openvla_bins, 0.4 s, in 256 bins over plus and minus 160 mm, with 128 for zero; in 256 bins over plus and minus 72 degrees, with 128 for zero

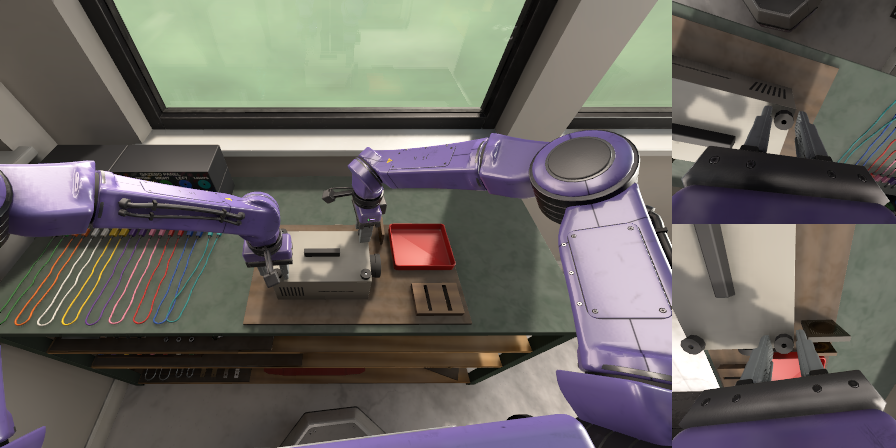R 71 19 747, 0 62 78, -16 -77 61, 34. L -141 116 672, 0 62 78, -100 7 -6, 34. Base. Head -6 52. Camera 727, 0 -62 -78

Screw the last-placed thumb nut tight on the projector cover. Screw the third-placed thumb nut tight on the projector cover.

128 128 127 128 74 61 93 128 128 128 128 75 61 93 128 128 128 128 128
